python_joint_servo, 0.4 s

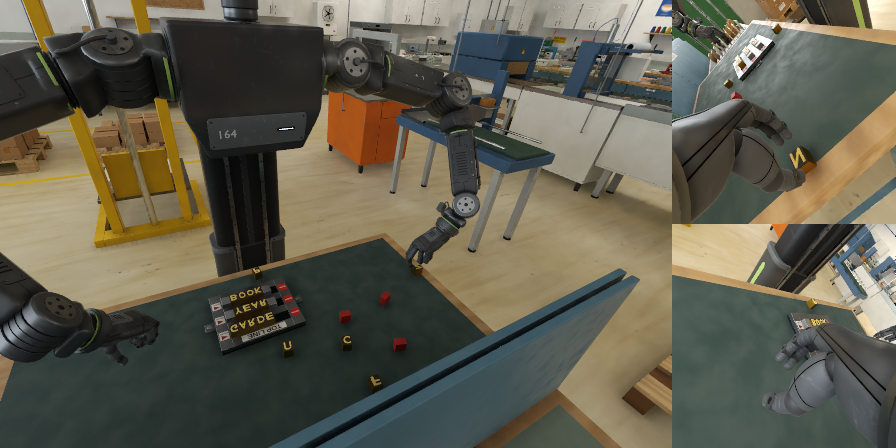R joints 57 74 -108 106 110 -53 -115, 251 -303 929, 0 0 -100, -61 79 0, 37, tips 12 15 104, 20 65 106, 6 64 105, -8 34 55, -18 33 50. L joints 18 81 -73 91 131 -45 -124, 248 395 902, 0 0 -100, 11 99 0, 37, tips 12 -14 104, 20 -63 105, 5 -64 105, -8 -34 56, -18 -32 50. Torso joints 923. Base. Camera 751 -171 1474, -73 42 -54, 46 88 5
right.servo_j([0.991, 1.296, -1.879, 1.852, 1.912, -0.923, -2.013])
right.gripper.move(0.037)
right.move_thumb(0.012, 0.015, 0.104)
right.move_index(0.020, 0.065, 0.106)
right.move_middle(0.006, 0.064, 0.105)
right.move_ring(-0.008, 0.034, 0.055)
right.move_little(-0.018, 0.033, 0.050)
left.servo_j([0.315, 1.422, -1.270, 1.595, 2.287, -0.794, -2.168])
left.gripper.move(0.037)
left.move_thumb(0.012, -0.014, 0.104)
left.move_index(0.020, -0.063, 0.105)
left.move_middle(0.005, -0.064, 0.105)
left.move_ring(-0.008, -0.034, 0.056)
left.move_little(-0.018, -0.032, 0.050)
torso.move(0.923)
base.move(0.000, 0.000, 0.000)

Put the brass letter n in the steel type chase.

right.move_little(-0.018, 0.033, 0.049)
left.servo_j([0.295, 1.376, -1.271, 1.536, 2.312, -0.774, -2.191])
left.gripper.move(0.022)
left.move_thumb(0.012, -0.021, 0.104)
left.move_index(0.020, -0.056, 0.105)
left.move_middle(0.005, -0.055, 0.105)
left.move_ring(-0.008, -0.034, 0.055)
left.move_little(-0.018, -0.032, 0.049)
